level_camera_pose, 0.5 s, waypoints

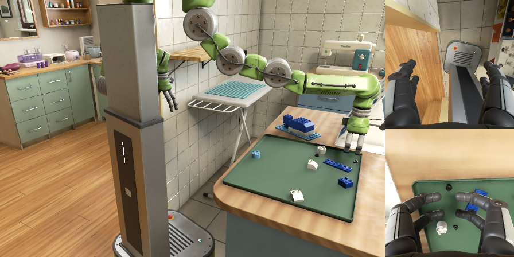R 599 505 982, 0 100 0, -52 0 -85, 23, tips 18 -21 130, 18 18 129, -18 18 129, -18 -18 129. L -163 471 1478, 0 100 0, 80 0 -59, 126, tips 18 74 147, 18 -74 147, -18 -74 147, -18 74 147. Base. Camera 549, 0 38 93, 100 1 0
R650626496500600500448500415023t500500500i500500500m500500500r500500500 L459618619500600500580500441126t500500500i500500500m500500500r500500500 B500500500

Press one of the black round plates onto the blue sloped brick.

R650636496500600500448500415025t500501501i500503501m500502501r500498501 L459618619500600500580501441126
